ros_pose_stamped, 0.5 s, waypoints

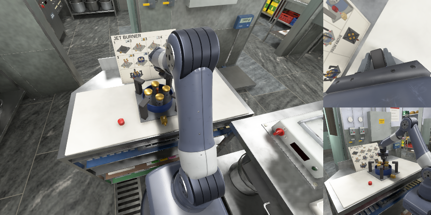R 640 -68 126, 40 -39 -83, -70 -71 0, 39. Base. Head -14 52. Camera 14 135 647, 60 -15 -79, -24 -97 0
pose: {position: {x: 0.6396, y: -0.0679, z: 0.1258}, orientation: {x: 0.884, y: -0.365, z: 0.270, w: 0.109}}
gripper: {position: 0.0390}
base: {forward: 0.0000, left: 0.0000, turn_left: 0.000}
head: {pan: -0.244, tilt: 0.909}

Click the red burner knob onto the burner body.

pose: {position: {x: 0.6171, y: -0.0313, z: 0.1982}, orientation: {x: 0.901, y: -0.342, z: 0.252, w: 0.092}}
gripper: {position: 0.0509}
base: {forward: 0.0001, left: 0.0000, turn_left: 0.000}
